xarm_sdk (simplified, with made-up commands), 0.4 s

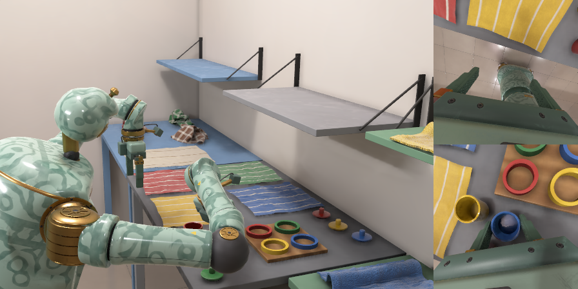R 588 -48 816, 40 20 -89, 42 -91 -2, 58. L 399 210 913, 0 0 -100, 0 -100 0, 110. Base. Camera 66 -1205 1408, 38 89 -26, 92 -39 1
right.set_servo_cartesian([587.5, -47.8, 816.2, -178.7, -26.9, 24.0])
right.set_gripper_position(445)
left.set_servo_cartesian([399.4, 210.4, 913.4, 180.0, 0.1, 0.0])
left.set_gripper_position(850)
base.move(0.0, 0.0, 0.0)

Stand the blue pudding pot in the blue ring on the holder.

right.set_servo_cartesian([587.5, -47.9, 815.9, -178.7, -26.9, 24.0])
right.set_gripper_position(383)
left.set_servo_cartesian([399.3, 210.4, 913.4, 180.0, 0.0, 0.0])
